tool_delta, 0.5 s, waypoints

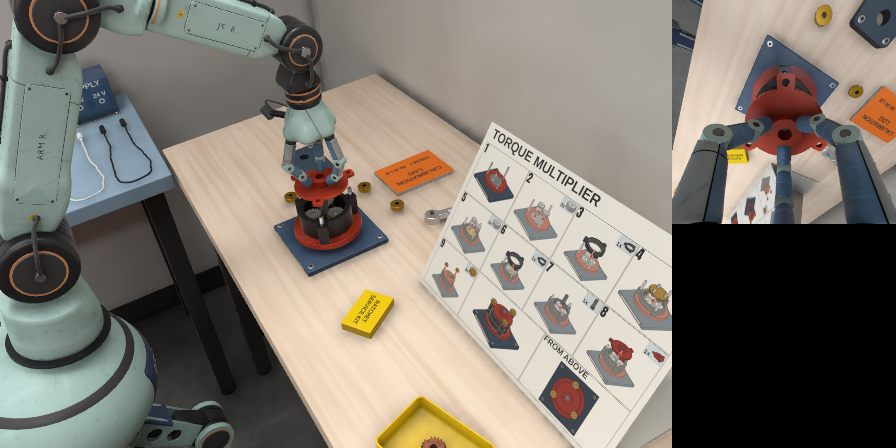R -119 645 962, 1 100 -1, 89 -1 46, 31, tips 0 -24 146, 21 12 146, -20 12 146. Base. Camera 791, -8 62 78, 99 14 0

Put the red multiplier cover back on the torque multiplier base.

R502496504493501499485t500525486i467480477m531483479
